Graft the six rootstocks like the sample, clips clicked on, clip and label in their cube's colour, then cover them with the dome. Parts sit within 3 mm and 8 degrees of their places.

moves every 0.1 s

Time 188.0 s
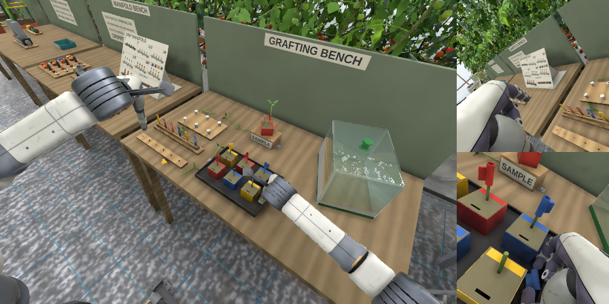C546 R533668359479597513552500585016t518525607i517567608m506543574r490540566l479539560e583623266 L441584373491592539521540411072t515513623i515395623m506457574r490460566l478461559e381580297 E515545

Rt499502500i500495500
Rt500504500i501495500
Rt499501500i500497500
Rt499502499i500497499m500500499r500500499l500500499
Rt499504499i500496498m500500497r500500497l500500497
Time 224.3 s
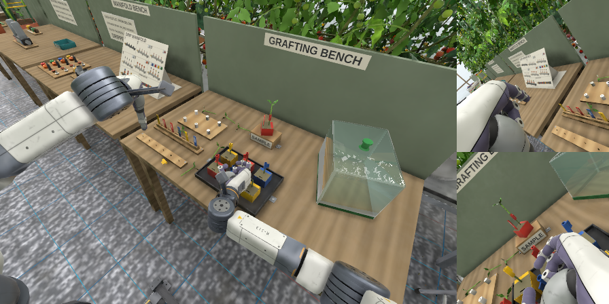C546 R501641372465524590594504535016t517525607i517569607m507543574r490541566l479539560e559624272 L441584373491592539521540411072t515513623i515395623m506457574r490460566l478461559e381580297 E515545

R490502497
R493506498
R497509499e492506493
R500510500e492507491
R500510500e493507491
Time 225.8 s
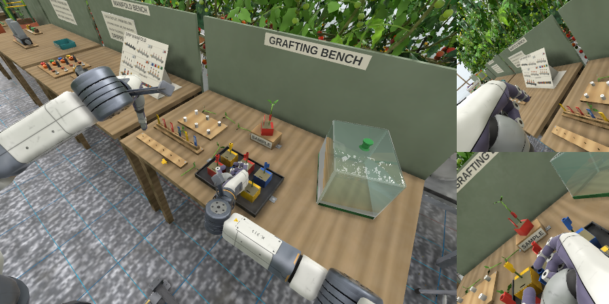C546 R500641372465525590594503535016t517525607i517569609m507543574r490541566l479539560e556626268 L441584373491592539521540411072t515513623i515395623m506457574r490460566l478461559e381580296 E515545

R511497503i499499499e513494507
R511501502i500500499e511495505
Ri500500499e507497503
hold
hold
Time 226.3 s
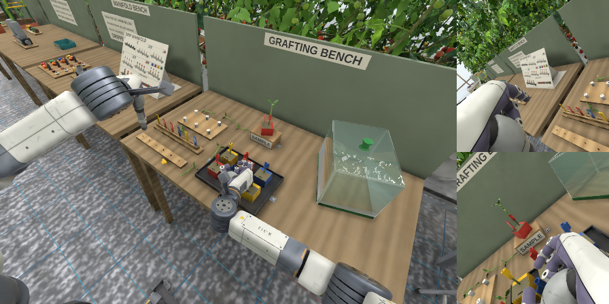C546 R503641373465524590594504535016t517525607i517569608m507543574r490541566l479539560e560624271 L441584373491592539521540411072t515513623i515395623m506457574r490460566l478461559e381580296 E515545

hold
hold
hold
hold
hold
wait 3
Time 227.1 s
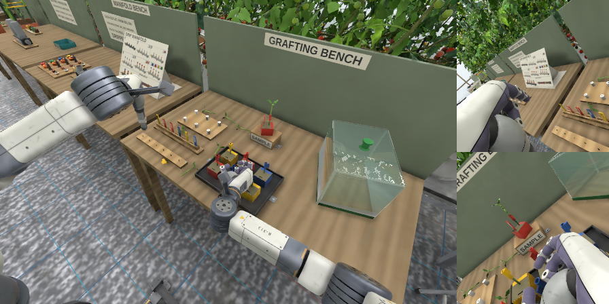C546 R503641373465524590594504535016t517525607i517569608m507543574r490541566l479539560e560624271 L441584373491592539521540411072t515513623i515395623m506457574r490460566l478461559e381580297 E515545

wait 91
R500505500500499500500 Lt500490502i500510502
R500510501500498500500e499504495 Lt500484502i500519497
R500513501500497500500e497506492 Li500517495
R499512501e495507490 Li500515484
R499509500500498500500e495506492 Li501512486
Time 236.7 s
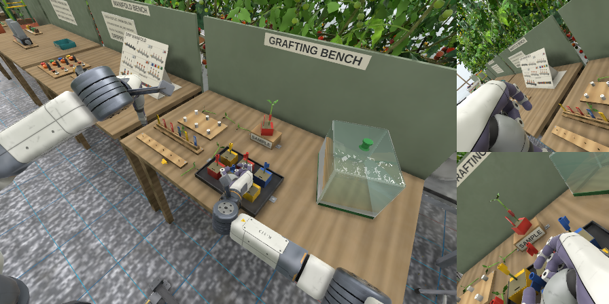C546 R503645373462524589592504538016t517525607i517569608m507543574r490541566l479539560e559626269 L441584373491592539521540411044t515496626i515417617m506457574r490460566l478461559e381580297 E515545

R500506500e496504495 Lt500500497i501510490
R500503500 Lt500496493i501510497
Lt501490486i501505500
Lt500489484i500505500
Lt500490488i500502500
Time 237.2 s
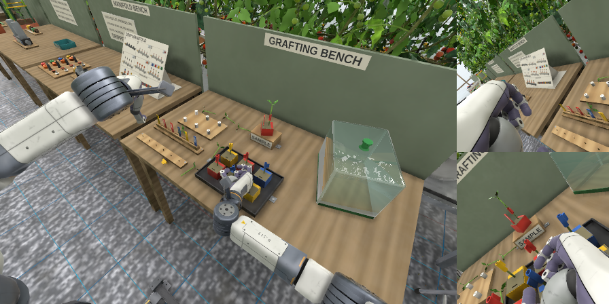C546 R503647373462525589592504539016t517525607i517569608m507543574r490541566l479539560e558627267 L441584373491592539521540411030t516488615i517430608m506457574r490460566l478461559e381580297 E515545

Lt500491494
Lt501493498
Rl499500500 Lt500500499i500503499m500500499r500500499l501500499
Lt501499500i500501500m500499500r499500500l501500500
Lt500501500
Rt501505500i501495500 Lt500497499i500502499m500500499r500500499l500500499
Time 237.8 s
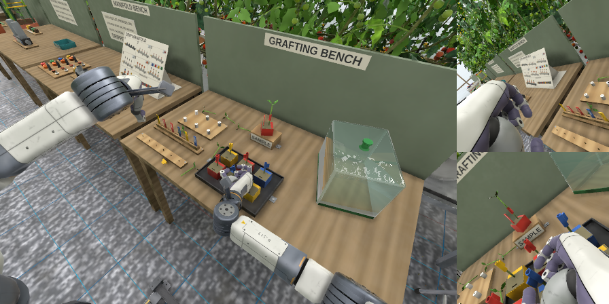C546 R503647373462525589592504539016t517525607i517569608m507543574r490541566l478539560e558627267 L441584373491592539521540411019t517478606i517433607m506456574r490460566l479461559e381580297 E515545

Rl501500500 Lt500499500i500499500m500500501r501500500l500499500
Rt500504500i500495500 Lt500497499i500502499m500500499r500500499l500500499
Rt500502500i501495500 Lt501498501i500498501m500500501r500500501l500500501
Ri501495500
Rt500502500i501495500
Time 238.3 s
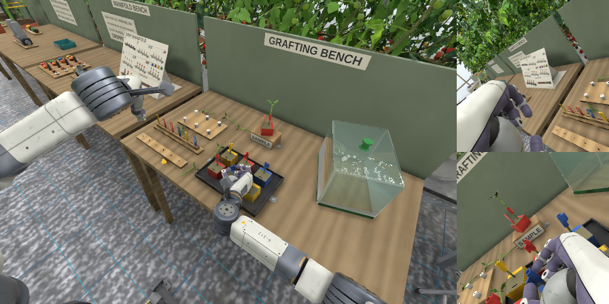C546 R503647373462525589592504539007t518530607i518562608m507543574r490541566l479539560e558627267 L441584373491592539521540411016t517475606i517433607m506456574r490460566l479461559e381580297 E515545

Rt500503500i500497500
Ri499500500
Rt500501498i500497498r500500499l500500499
Rt500503497i501495497m500500497r500500497l500500497
R500499500
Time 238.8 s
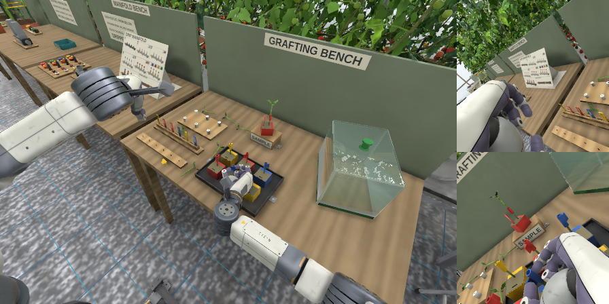C546 R503647373462525589592504539005t518531607i518559608m507543574r490541566l479539559e558627267 L441584373491592539521540411016t517475607i517431608m506457574r490460566l479461560e381580297 E515545

R500498500t500504498m500500497r500500497l500500497
R500495500t500503498i501496499m500500497r500500497l501500498e503498504
R500493500t499502499i500497500m500500497r500500497l500501498e505496506
R500491500t499502498m500500497r500501498e506495507
R500490500e506494507
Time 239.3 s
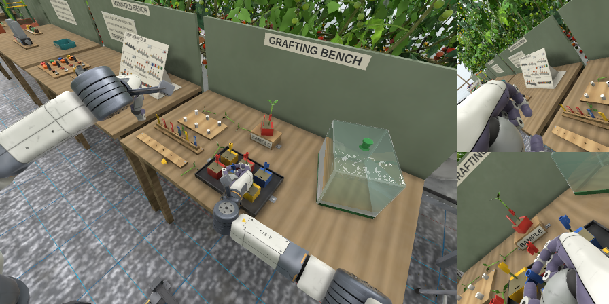C546 R503645373461524589592504539004t518532607i518559608m507543568r490541561l479540555e560626269 L441584373491592539521540411016t517475607i517431608m506457574r490460566l479461560e381580297 E515545

R500488500t500502498e506495506
R500488500
R500491500
hold
hold
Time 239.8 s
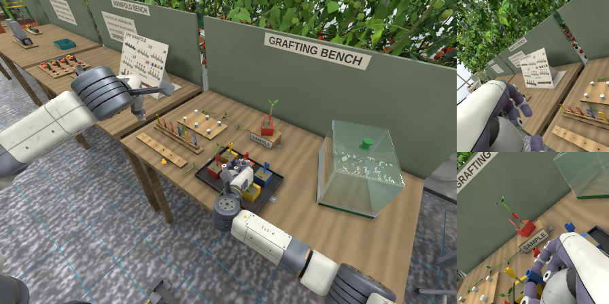C546 R503640373461524589592504539004t518532607i518559608m507543567r490541560l479540555e562625271 L441584373491592539521540411016t517475607i517431608m506457574r490460566l479461560e381580297 E515545

hold
R501496499
R502491498499500499500
R505487497494500495500
R509486496488499490500
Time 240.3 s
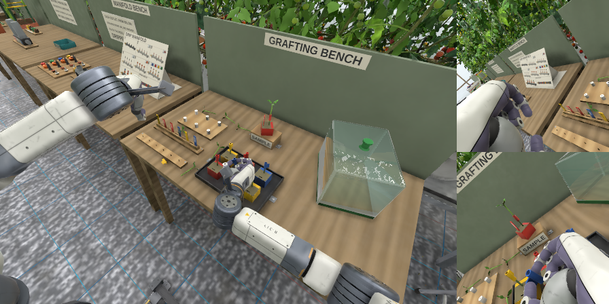C546 R504637372463530588592502539004t518532607i518559608m507543567r490541560l479540555e563624271 L441584373491592539521540411016t517475607i517431608m506457574r490460566l479461560e381580297 E515545

R514488493482497485500e517490509
R517493490478495483500e521488510
R520499486476494481500e523488509
R523504482475492481500e522489507
R525508479474491481500e524488505
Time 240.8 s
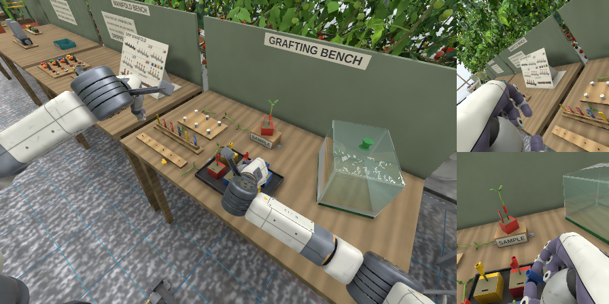C546 R512636366469565569588492547004t518532607i518559608m507543567r490541560l479540555e572619274 L441584373491592539521540411016t517475607i517431608m506457574r490460566l479461560e381580297 E515545

R526511476473490482500t500503497r500500499e523488505
R526515474472488482500m500501499l500501499e522488504
R526519473471487483500t500504497i501496498r500501498e522489503
R526522472471486484500m500501498l500501498e520489502
R525525472471485486500r499501498e518490501
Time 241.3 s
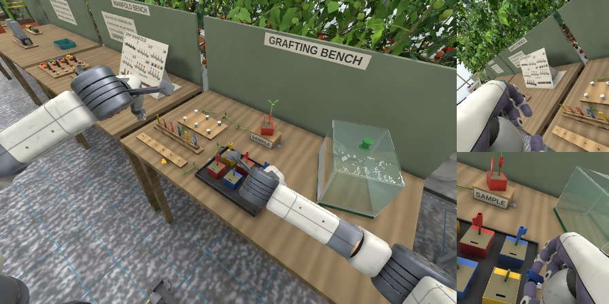C546 R526645352483595526575495566004t518532607i519558608m507544566r490542559l478541553e583614276 L441584373491592539521540411016t517475607i517431608m506457574r490460566l479461560e381580297 E515545

R524527472472484487500
R522530473473485489500
R519532475474485491500t500503497i500497500
R515532480477486493500t500502498i500498500r500500501l501499501
R511530487483489495500m500499501
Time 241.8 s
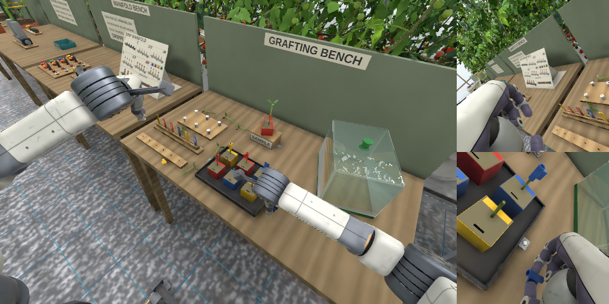C546 R537661337501598478555518582005t518532607i518559608m507545565r490542558l478541553e588612275 L441584373491592539521540411016t517475607i517431608m506457574r490460566l479461560e381580297 E515545

R507527492488493497500m500499502r500499502l501499502
R503521496
R501515498498499499500
hold
R500503500
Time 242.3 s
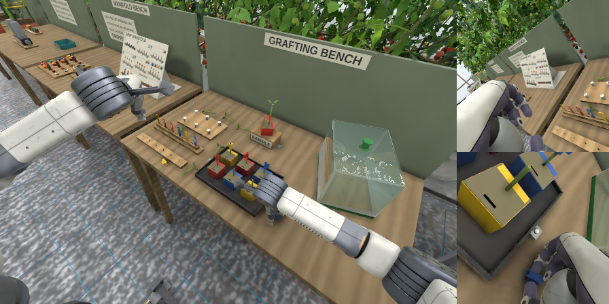C546 R538669335504596471552523582004t518532607i518559608m507544567r490541560l479540554e587613274 L441584373491592539521540411016t517475607i517431608m506457574r490460566l479461560e381580297 E515545

hold
hold
Rt500501499i500499500
Rt501500500i500499500
Rt500498500i500502500
Rt500496500i500504500
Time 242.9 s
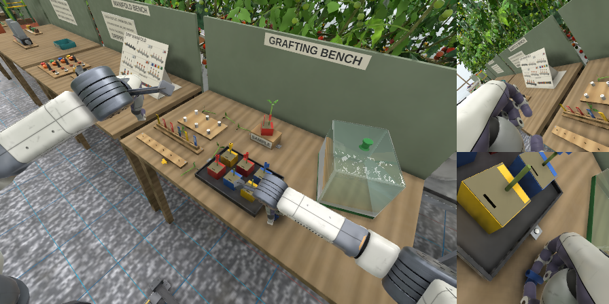C546 R538669335504596471552523582005t518531608i518559608m507544567r490541560l479540554e587613274 L441584373491592539521540411016t517475607i517431608m506457574r490460566l479461560e381580297 E515545

Rt499490499i499512499m500500502r500500502l500500501
Rt499491500m500500504r500499503l500500502
Rt499495500m500500505r500499504
Rt499500499m499500504l500500502
Rm499500503r500500502
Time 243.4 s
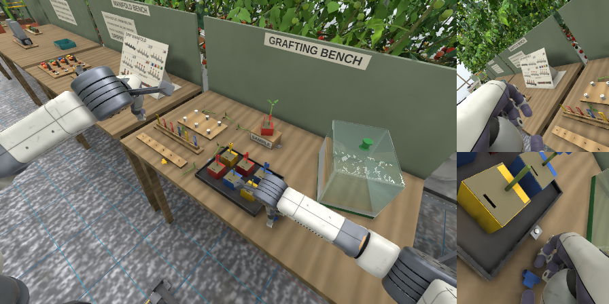C546 R538669335504596471552523582020t517522607i517571607m507544572r490540564l478540557e587613274 L441584373491592539521540411016t517475607i517431608m506457574r490460566l479461560e381580297 E515545

Rr500500502l500500502
R500496500 L505499498499501501500
R500490500e503494504 L515498495498503502500
R501480500 L529504490496506504500
R504472500500500501500l501499501 L542517485494508505500
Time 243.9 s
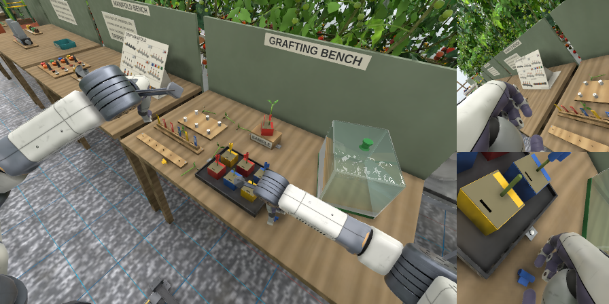C546 R538664335504596471552523583019t516523606i517571607m506544574r490540566l478540559e588612275 L448585370490593536516537409016t517475607i517431608m506457574r490460566l479461560e384582300 E515545

R513462499502502502500 L552529481494510506500
R527454496504503504500 L557535479494510506500
R540450494506504504500 L558537479494509506500
R548450493507505504500e545480481 L558538478494509506500e542523520
R551451493508505503500 L558540478494509506500e543523517
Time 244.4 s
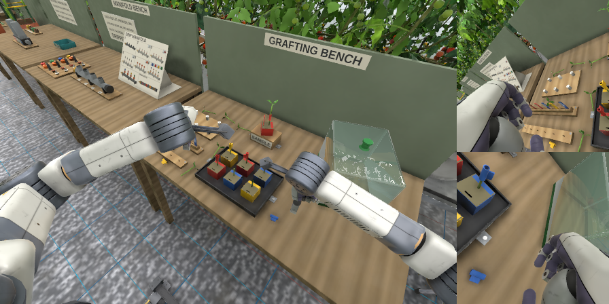C546 R554642333497598480555519581019t516523606i517571607m506544574r490540566l479539559e603605271 L474602360486595529497529404016t517475607i517431608m506457574r490460566l479461560e402593311 E515545

R552452493509505501500 L556540479494508506500e544521515
R552453493509504500500 L555542479494508505500
R553453492509504499500 L556542479494508505500
R553455492510504498500 L555542479494508505500
R553454492511504496500 L556542479494509506500
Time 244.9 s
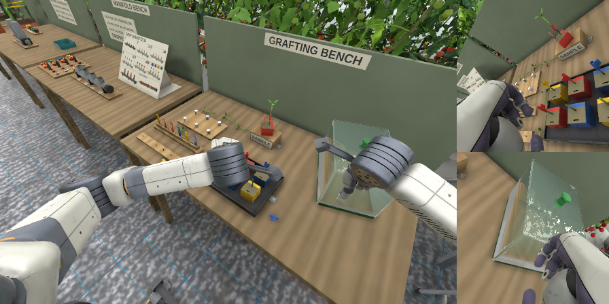C546 R579620330497600496561505579019t516523606i517571607m506544574r490540566l479539559e621594258 L501622350480596522482518403016t517475607i517431608m506457574r490460566l479461560e424604315 E515545

R553455492511504495500 L555542480495509505500e546516500
R553455492511504494500 L555543480495509505500e546514498
R552456492511503493500 L553544480494508505500e545513495
R552456492512503491500 L552545480494509505500
R551457491512503489500 L547544482494509505500
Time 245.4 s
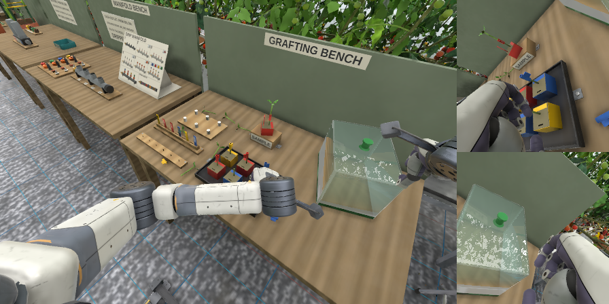C546 R605598327509598515565483574019t516523606i517571607m506544574r490540566l479539559e634582241 L526643340474595516467507406016t517475607i517431608m506457574r490460566l479461560e446611314 E515545

R549458492513503487500e515474464 L539541485495508505500
R542464493511503487500 L528535490496506504500
R531474495509503489500 L517530494498504502500
R518484497506502492500 L509521497499502500500
R509492499 L503511499
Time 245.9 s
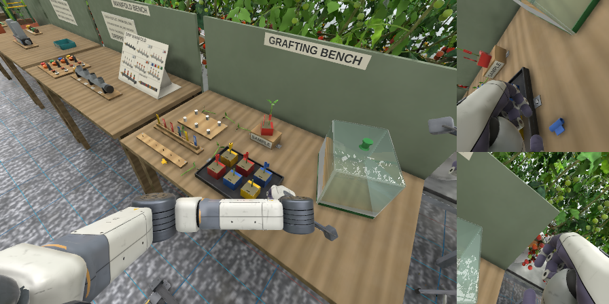C546 R621585325526592528563462568019t516523606i517571607m506544574r490540566l479539559e638573228 L537657336470594513460500408016t517475607i517431608m506457574r490460566l479461560e458615309 E515545

hold
R502500500
L500500500
hold
hold
L499507500500501500500
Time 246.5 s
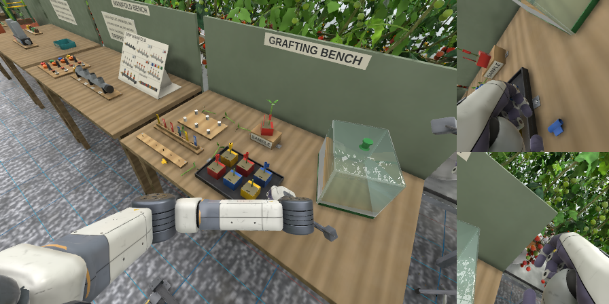C546 R622584325527592529562460567019t516523606i517571607m506544574r490540566l479539559e639573227 L537658336471595513460501408016t517475607i517431608m506457574r490460566l479461560e458616309 E515545

L499514499499503501500
L499521499e496502498
L500522500500502500500
L500521500
L500518500
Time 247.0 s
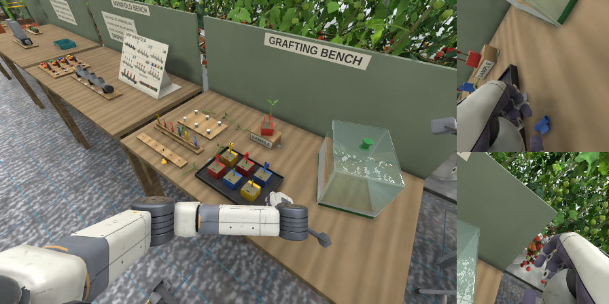C546 R622584325527592529562460567019t516523606i517571607m506544574r490540566l479539559e639573227 L537667336471595514457500410016t517475607i517431608m506457574r490460566l479461560e457617307 E515545

L500513500
L500509500
L500505500
hold
hold
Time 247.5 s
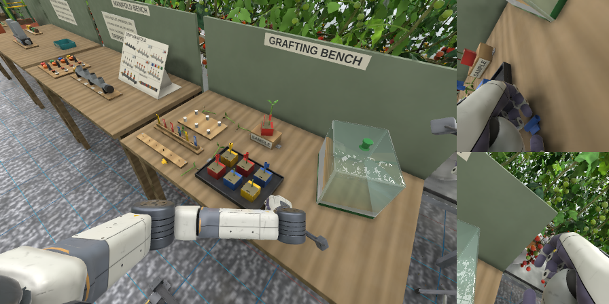C546 R622584325527592529562460567019t516523606i517571607m506544574r490540566l479539559e639573227 L537670336471595514457500410016t517475607i517432608m506457574r490460566l479461560e457618306 E515545

Lt500495499i500505500
hold
R500500500 Lt500496500
Lt500498500i500505500
hold
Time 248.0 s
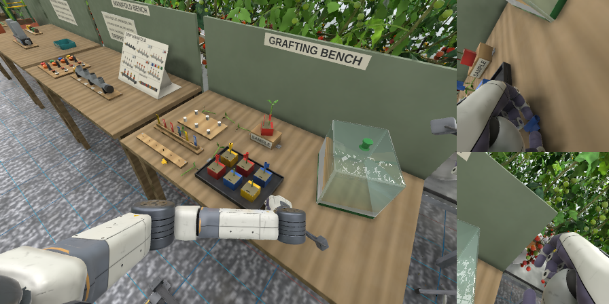C546 R622584325527592529562460567019t516523606i517571607m506544574r490540566l479539559e639573227 L537670336471595514457500410008t517470606i518438607m506457574r490460566l479461560e457618306 E515545

Lt500498500i500504501
Lt500497500i500504501
Lt500500499i500501500
Lt501498498i501502498m500500498r500500497l500500498
Li501503498m500500497l501500497
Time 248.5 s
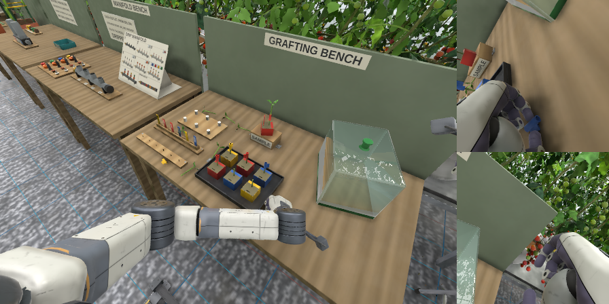C546 R622584325527592529562460567019t516523606i517571607m506544574r490540566l479539559e639573227 L537670336471595514457500410006t518469606i518439607m506457573r490460565l478461558e457618306 E515545

Lt500496499i500504499m500500497r500500497
L500499500i500504499m500500497r500500497l501499497
L500498500m500500497r500500497
L500497500m500500497r500500497l500500498
L500495500t500498498i500503499m500500497r500499497l500500498
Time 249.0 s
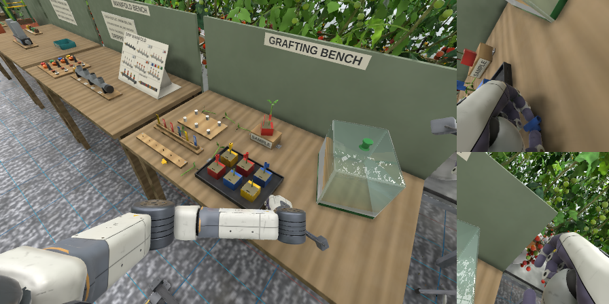C546 R622584325527592529562460567019t516523606i517571607m506544574r490540566l479539559e639573227 L537670336471595514457500410006t517469607i518440607m506456568r490460560l479460555e456618306 E515545

L500492500i500502499r500499498l500499499
L500489501r499499500
L500486501t500499499m500500501l500500501
L500484500
L500486500
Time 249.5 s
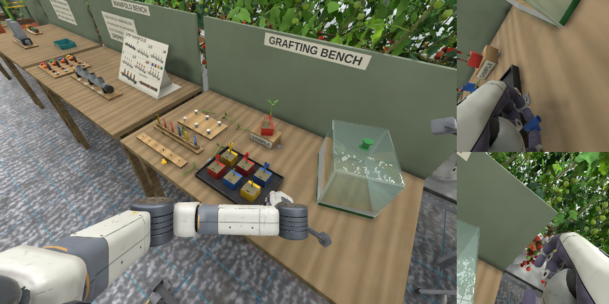C546 R622584325527592529562460567019t516523606i517571607m506544574r490540566l479539559e639573227 L537664336471595514457500410006t517468607i518439607m506456568r490459560l478460554e456617307 E515545

L500490500
L500495500
hold
hold
L497490503500498495500
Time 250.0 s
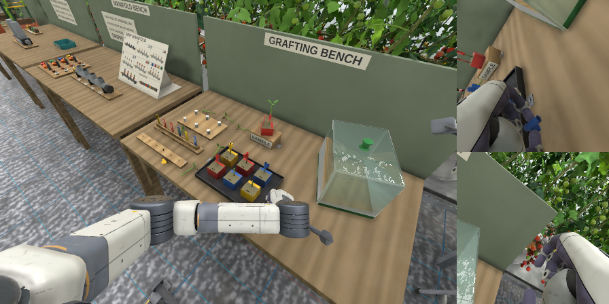C546 R622584325527592529562460567019t516523606i517571607m506544574r490540566l479539559e639573227 L537662336471595514457500410006t517468607i518439607m506456568r490459560l478460554e456617308 E515545

L493481507499496489500e481497505
L485474514498492478500e462500503
L478473521498488468500e447504496
L471474527498485461500e435508486
L468474531498484458500e434508479
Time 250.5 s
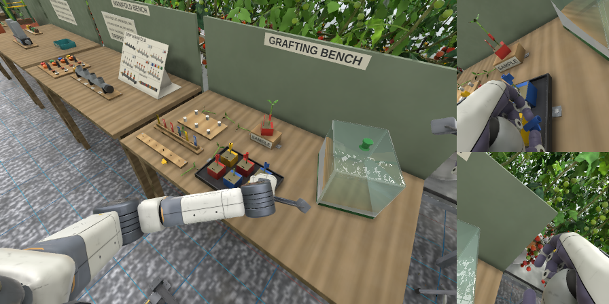C546 R622584325527592529562460567019t516523606i517571607m506544574r490540566l479539559e639573227 L531651343508599510473512404006t517468607i518439607m506456568r490459560l478460554e437618307 E515545

L466476532498484457500e437507473
L466479533498484457500t500498498i500503499e444507468
L466482534498483457500t501497498i501504499m500499499r500499499l501500499e453508463
L467484533498483457500m500499498r500499498e466511460
L470488531498484458500l500499498
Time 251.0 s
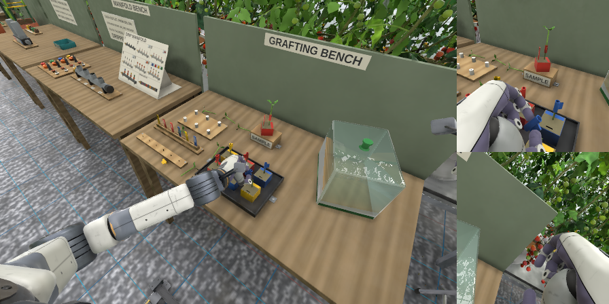C546 R622584325527592529562460567019t516523606i517571607m506544574r490540566l479539559e639573227 L516639361572567519514512402006t518468607i518439608m506456566r490458559l479460554e412622292 E515545

L472492529498484458500m500500498
L478499524498485462500
L482506518499487468500
L489513511499491478500
L494517505500495487500
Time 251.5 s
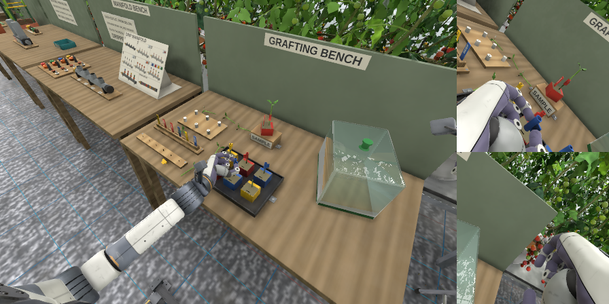C546 R622584325527592529562460567019t516523606i517571607m506544574r490540566l479539559e639573227 L507639371591524534536496407006t518468607i519440608m506456565r490458558l478459553e416633272 E515545

L498512502500498494500t500497498r500500499
Lt500498498i500503499m500500501r500500501l501500501
Lm500500502
L501500500500499500500l501501502
Lm500500502r500501501
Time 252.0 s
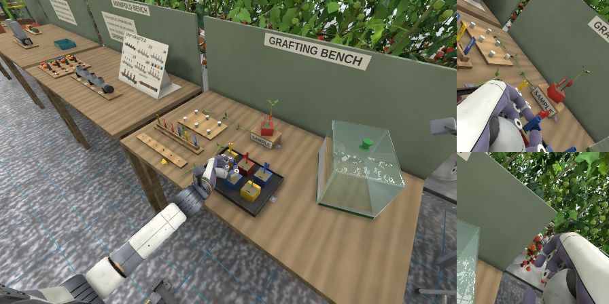C546 R622584325527592529562460567019t516523606i517571607m506544574r490540566l479539559e639573227 L507641371591521536538495407006t518468607i518439608m506456567r490458559l479459554e420635268 E515545

hold
hold
hold
L499505501502501499500
L499509501504501499500
L499510501
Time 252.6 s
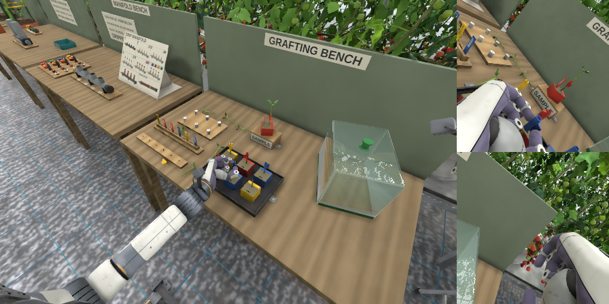C546 R622584325527592529562460567019t516523606i517571607m506544574r490540566l479539559e639573227 L507643371591519536537497407006t518468607i518439608m506456568r490459560l479460554e421636267 E515545

L500507500
L500505500500500501500
L501506500499500502500
L501505500498500504500
L501506500498500506500
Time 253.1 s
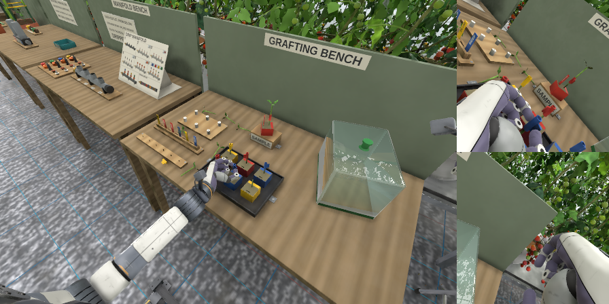C546 R622584325527592529562460567019t516523606i517571607m506544574r490540566l479539559e639573227 L507646371591523535537498407006t518468607i518439608m506456568r490459560l479460554e422637267 E515545

hold
hold
hold
hold
Lt500499499i500502499
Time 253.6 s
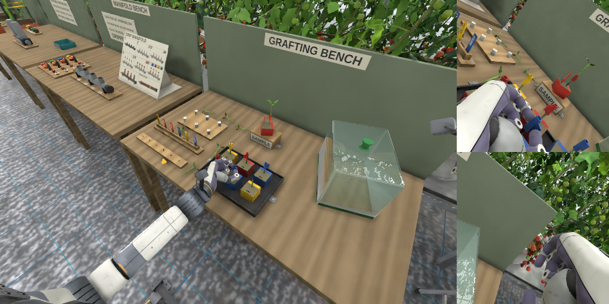C546 R622584325527592529562460567019t516523606i517571607m506544574r490540566l479539559e639573227 L507647371590525535537498407006t518468607i518439608m506456568r490459560l479460554e421636268 E515545

Lt500499500i500501500
Lt500502500i500498500
Lt500505500i500495500
Lt499508500i499492500m500500502r500500502l500500501
Lt499505500m500501504l500500502
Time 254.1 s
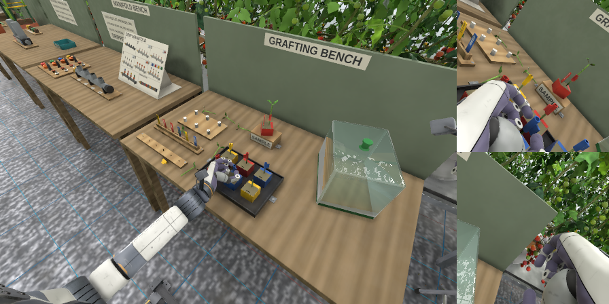C546 R622584325527592529562460567019t516523606i517571607m506544574r490540566l479539559e639573227 L507647371590525535537498407013t518473607i518435608m506456568r490459560l479460555e421636268 E515545

Lt499502500m500501505r500500503
Ll500500502
L500498500m500500502r500500502
L500494500m500500501r500500502l500500502e493497506
L500489500m500500501r500500502e491495508
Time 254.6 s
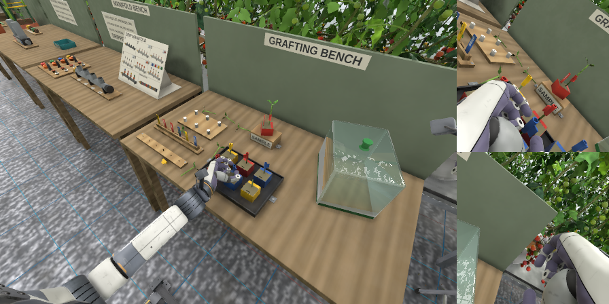C546 R622584325527592529562460567019t516523606i517571607m506544574r490540566l479539559e639573227 L507646371590525535537498407017t517475607i517431608m506457573r490459564l478460558e421636268 E515545

L499486500e491495508
L499487500r500501501e495497505
L500493500r500501501l501501501e497498503
Le499499501
hold
hold
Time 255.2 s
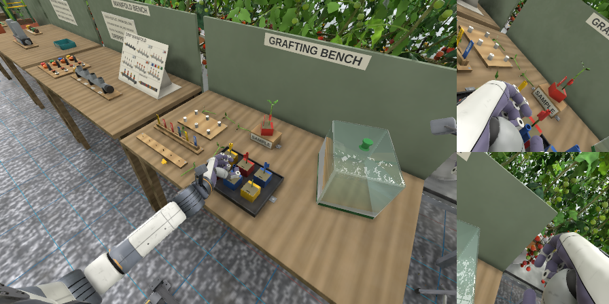C546 R622584325527592529562460567019t516523606i517571607m506544574r490540566l479539559e639573227 L507642371590525535537498407017t517475607i517431608m506457574r490460566l479461559e418634270 E515545

L502498496
L504497491
L506498489
L506501490
L504505494
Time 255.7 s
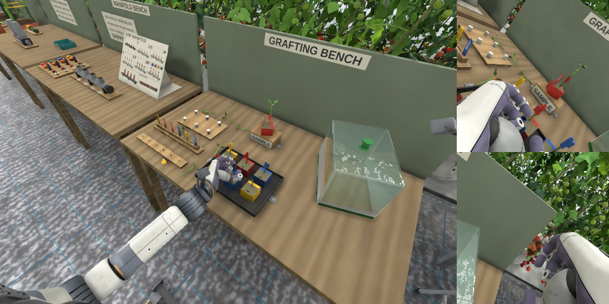C546 R622584325527592529562460567019t516523606i517571607m506544574r490540566l479539559e639573227 L509641368590525535537498407017t517475607i517431608m506457574r490460566l479461559e419635268 E515545

L502508497
L500508500
L500507500
L499508500
L499509500i499500500
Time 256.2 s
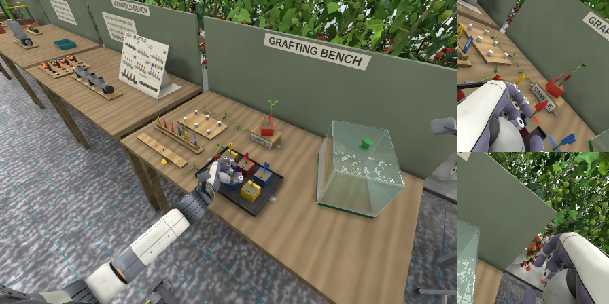C545 R622584325527592529562460567019t516523606i517571607m506544574r490540566l479539559e639573228 L509643368590525535537500407017t517475607i518431607m506457574r490460566l479461559e421636266 E515545

L500510500
L500511500
hold
L499509500i498500501
L499502500497500500500
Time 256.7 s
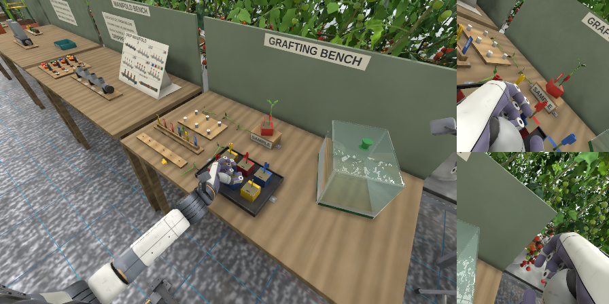C545 R622584325527592529562460567019t516523606i517571607m506544574r490540566l479539559e639573228 L509643368590525536537500407017t517475607i518431607m506457574r490460566l479461559e421637266 E515545

L499495500i497500501
L497493505
L494493510
L493497511i499500500
L495502509i500500499
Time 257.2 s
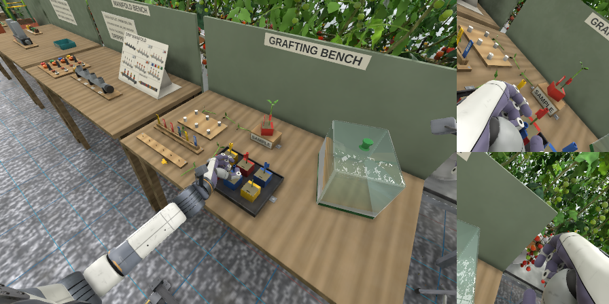C546 R622584325527592529562460567019t516523606i517571607m506544574r490540566l479539559e639573227 L507641370590526535537498407017t517475607i517431608m506457574r490460566l479461559e418634269 E515545

L497503506
hold
hold
hold
L491492499498499503500t500504499i500496500
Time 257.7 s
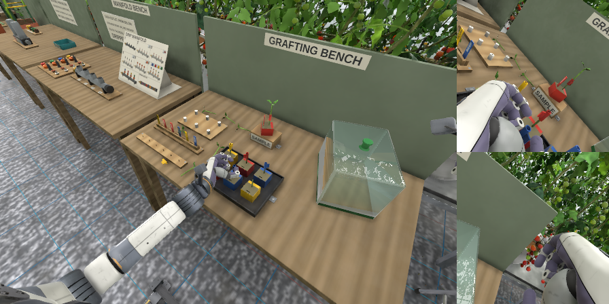C546 R622584325527592529562460567019t516523606i517571607m506544574r490540566l479539559e639573227 L507642372590525535537498407017t517475607i517431607m506457574r490460566l479461559e418634270 E515545

L479485500495497506500
L462483507490494514500t500503500
L450489514485492521500e456462534
L441496521482491525500e459457539
L437503525481490526500e469458537
